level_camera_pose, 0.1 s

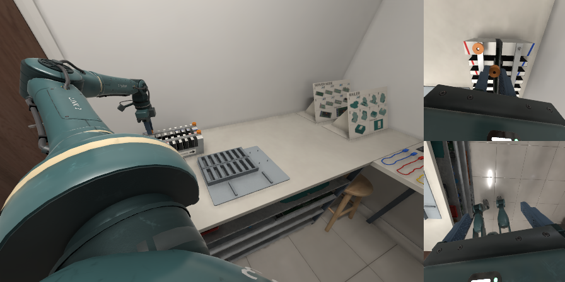R 370 226 29, 0 100 0, 59 0 -81, 110. L -308 371 601, 0 100 0, -17 0 99, 23. Base. Head 54 36. Camera 539, 0 59 81, 100 0 0
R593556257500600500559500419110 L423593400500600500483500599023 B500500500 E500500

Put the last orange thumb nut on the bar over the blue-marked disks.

L417593405500600500447499585000 E499500
